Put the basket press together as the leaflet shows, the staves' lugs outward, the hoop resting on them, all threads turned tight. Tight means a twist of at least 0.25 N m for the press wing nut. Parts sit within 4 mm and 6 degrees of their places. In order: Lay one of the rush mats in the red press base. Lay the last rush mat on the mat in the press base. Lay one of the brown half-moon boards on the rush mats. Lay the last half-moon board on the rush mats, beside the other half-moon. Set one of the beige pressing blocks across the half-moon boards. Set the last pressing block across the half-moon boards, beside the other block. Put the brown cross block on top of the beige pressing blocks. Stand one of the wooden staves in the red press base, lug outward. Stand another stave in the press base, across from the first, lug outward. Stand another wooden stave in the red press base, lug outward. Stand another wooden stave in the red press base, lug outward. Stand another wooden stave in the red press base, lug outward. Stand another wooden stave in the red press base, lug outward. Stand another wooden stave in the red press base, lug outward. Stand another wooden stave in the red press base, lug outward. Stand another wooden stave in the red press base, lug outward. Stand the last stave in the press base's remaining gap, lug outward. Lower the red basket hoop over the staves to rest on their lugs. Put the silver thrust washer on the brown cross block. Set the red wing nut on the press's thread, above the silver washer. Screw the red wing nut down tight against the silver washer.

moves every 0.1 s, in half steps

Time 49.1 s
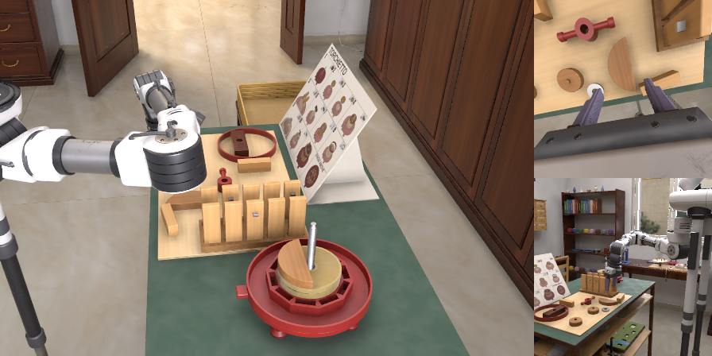C534 R451694532518598502515499401068e466627444

R496572502500498500500
R497546500
hold
hold
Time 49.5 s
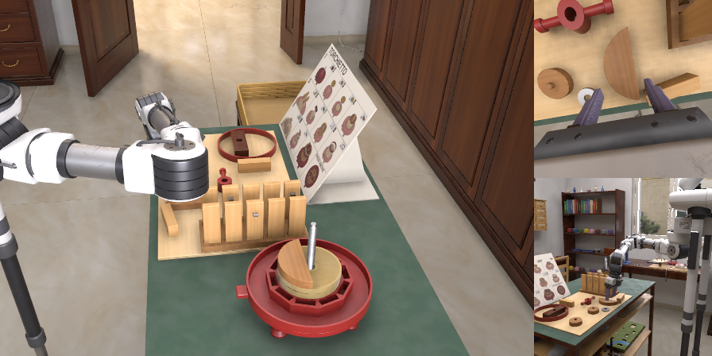C534 R450705533518598502516499401068e467632446

hold
hold
R504518501
R507536501500502500500
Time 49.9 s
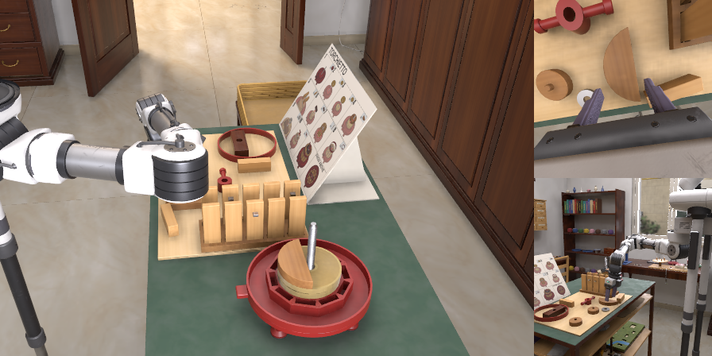C534 R451707533518598502516499401068e467633446

R506542500
R501536499
R500522500
hold
